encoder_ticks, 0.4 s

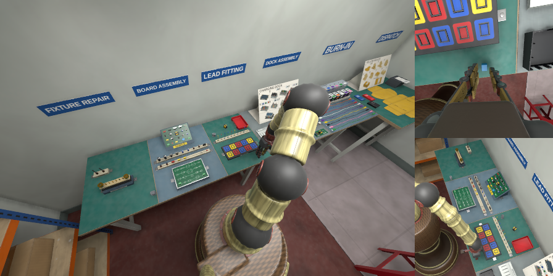R joints 52 25 33 94 0 28 -43, 360 -427 853, -1 0 -100, -16 -99 0, 29. Torso joints 257. Base. Camera 43 153 1742, 55 -26 -79, -43 -90 0
2643,2330,2419,3122,2045,2369,1559,29,257,0,0,2048

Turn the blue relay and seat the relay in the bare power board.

2642,2328,2420,3124,2044,2367,1560,29,257,0,0,2048
